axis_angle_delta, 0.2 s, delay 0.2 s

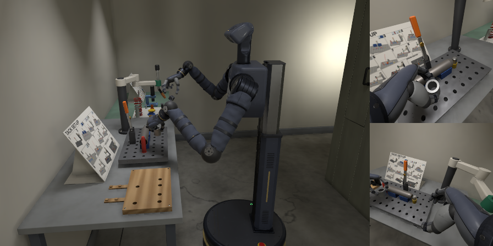R 479 -264 1086, 5 48 -87, 98 15 14, 62, tips 15 8 124, 24 85 125, 6 85 125, -10 40 66, -21 39 60. L 522 68 948, -3 -47 -88, -99 12 -4, 33, tips 15 -23 124, 23 -70 125, 6 -71 125, -10 -42 56, -22 -41 51. Base. Camera 247 1463 1495, 8 -94 -34, -100 -7 -3

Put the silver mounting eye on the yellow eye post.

right position: 0.0 0.0 0.0; rotation: 0.95 -0.11 0.30 0.1; gripper: 6.2; thumb: 0.0 -0.1 0.0; index: 0.0 0.0 0.0; middle: 0.0 0.0 0.0; ring: 0.0 0.0 0.1; little: 0.0 0.0 -0.1
left position: 1.5 -10.0 0.7; rotation: -0.02 0.01 -1.00 6.5; gripper: 1.8; thumb: 0.2 -1.5 -0.3; index: -0.1 0.8 -0.2; middle: 0.0 0.8 -0.2; ring: 0.0 0.0 0.0; little: 0.0 0.0 0.0
base: 0.0 0.0 0.0
